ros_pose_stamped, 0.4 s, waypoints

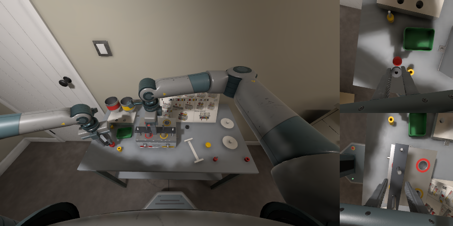R 483 82 177, 0 -1 -100, 100 -2 0, 50. L 442 371 82, 0 0 -100, 33 -94 0, 29. Base. Head 0 49. Camera 134 3 703, 66 0 -75, 0 -100 0
right_pose: {position: {x: 0.4825, y: 0.0818, z: 0.1774}, orientation: {x: 0.715, y: 0.699, z: -0.003, w: 0.002}}
right_gripper: {position: 0.0503}
left_pose: {position: {x: 0.4418, y: 0.3714, z: 0.0816}, orientation: {x: 0.986, y: 0.169, z: -0.001, w: 0.001}}
left_gripper: {position: 0.0286}
base: {forward: 0.0000, left: 0.0000, turn_left: 0.000}
head: {pan: -0.001, tilt: 0.850}

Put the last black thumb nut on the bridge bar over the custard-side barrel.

right_pose: {position: {x: 0.5082, y: 0.0362, z: 0.2466}, orientation: {x: 0.829, y: 0.559, z: -0.004, w: 0.002}}
left_pose: {position: {x: 0.4580, y: 0.2971, z: 0.1421}, orientation: {x: 0.932, y: 0.362, z: -0.001, w: 0.000}}
left_gripper: {position: 0.0188}
base: {forward: -0.0001, left: 0.0000, turn_left: 0.000}
head: {pan: -0.003, tilt: 0.849}
